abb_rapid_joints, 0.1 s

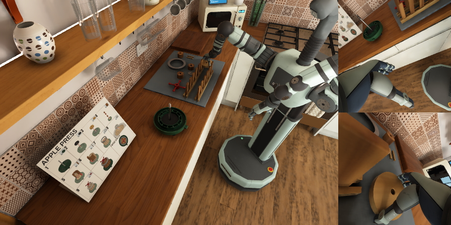R joints 127 30 -64 120 -9 19 43, 164 -631 33, -6 -2 -100, -12 -99 3, 81, tips 14 -16 101, 18 95 101, 3 93 104, -11 88 102. L joints 168 4 29 139 1 -17 0, 304 54 161, -40 5 -92, -80 47 37, 81, tips 13 10 103, 18 -89 104, 3 -89 105, -11 -90 102. Torso joints 783. Base. Camera 1044 437 941, -29 -59 -75, -89 45 -1
T_ROB_R: MoveAbsJ [127.3,29.5,-64.5,120.0,-8.8,18.7,42.6], vmax, fine, tool0;
T_ROB_R: g_MoveTo 80.6;
T_ROB_R: Set_thumb [14.1,-15.9,100.6];
T_ROB_R: Set_index [17.5,95.3,100.7];
T_ROB_R: Set_middle [2.9,93.0,104.1];
T_ROB_R: Set_ring [-11.0,87.7,102.2];
T_ROB_L: MoveAbsJ [168.1,3.6,28.7,139.3,0.8,-16.7,0.2], vmax, fine, tool0;
T_ROB_L: g_MoveTo 80.6;
T_ROB_L: Set_thumb [12.6,10.3,103.3];
T_ROB_L: Set_index [17.7,-89.0,104.3];
T_ROB_L: Set_middle [3.4,-89.5,105.3];
T_ROB_L: Set_ring [-10.6,-90.1,102.1];
Set_torso [782.9];
Set_base [0.0,0.0,0.0];

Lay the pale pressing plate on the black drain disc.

T_ROB_R: MoveAbsJ [132.7,26.1,-70.9,122.3,-13.2,16.5,35.6], vmax, fine, tool0;
T_ROB_R: Set_thumb [11.0,-10.1,101.5];
T_ROB_R: Set_index [17.4,87.4,103.6];
T_ROB_R: Set_middle [3.0,85.1,105.7];
T_ROB_R: Set_ring [-10.8,85.6,102.7];
T_ROB_L: MoveAbsJ [168.1,3.7,28.7,139.4,0.8,-16.6,0.2], vmax, fine, tool0;
Set_base [0.2,0.1,0.0];
